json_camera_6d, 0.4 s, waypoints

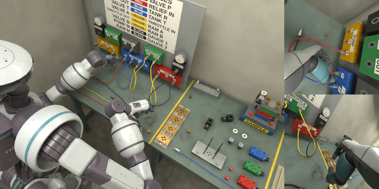R 26 110 1336, 32 47 82, 89 -44 -10, 19, tips 25 31 133, 25 85 135, 9 54 93. L -179 -253 1610, 81 -19 55, 50 -26 -82, 16, tips 21 -32 153, 23 -84 155, 9 -54 90. Base. Camera 2067, 2 -59 -80
{"right": {"position": [0.026, 0.110, 1.336], "rotation": [-0.314, -0.768, 0.558, 0.894, -0.437, -0.098], "gripper": 0.019, "thumb": [0.025, 0.031, 0.133], "index": [0.025, 0.085, 0.135], "middle": [0.009, 0.054, 0.093]}, "left": {"position": [-0.179, -0.253, 1.610], "rotation": [-0.302, -0.947, 0.113, 0.503, -0.258, -0.825], "gripper": 0.016, "thumb": [0.021, -0.032, 0.153], "index": [0.023, -0.084, 0.155], "middle": [0.009, -0.054, 0.090]}, "base": [0.000, 0.000, 0.000]}

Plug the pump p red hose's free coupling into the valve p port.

{"right": {"position": [0.026, 0.110, 1.336], "rotation": [-0.314, -0.768, 0.559, 0.894, -0.438, -0.099], "gripper": 0.019, "thumb": [0.025, 0.030, 0.133], "index": [0.025, 0.086, 0.135], "middle": [0.009, 0.054, 0.092]}, "left": {"position": [-0.186, -0.251, 1.599], "rotation": [-0.404, -0.915, 0.018, 0.486, -0.231, -0.843], "gripper": 0.016, "thumb": [0.022, -0.032, 0.153], "index": [0.022, -0.083, 0.154], "middle": [0.009, -0.055, 0.093]}, "base": [0.000, 0.000, 0.000]}
